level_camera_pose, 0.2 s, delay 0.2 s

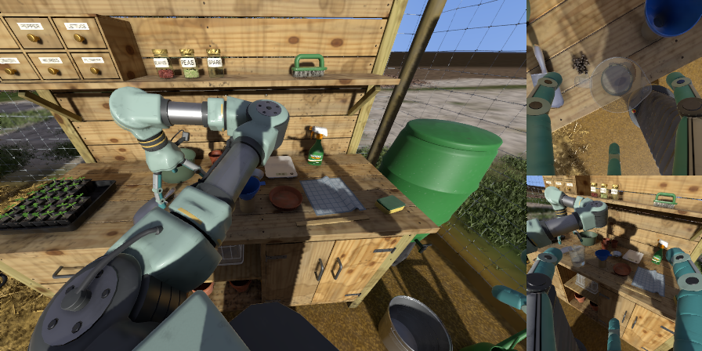R 273 157 95, -49 21 85, 83 40 38, 142, tips 0 -82 147, 71 41 147, -71 41 147. L -251 336 426, 8 98 19, 99 -10 9, 142, tips 0 82 147, 71 -41 147, -71 -41 147. Camera 559, 0 58 81, 100 0 0
R568539274451521585583540538142t500500500i500500500m500500500 L437584356508598519599490509142t500500500i500500500m500500500

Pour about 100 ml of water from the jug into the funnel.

L438594358508598519599490509142
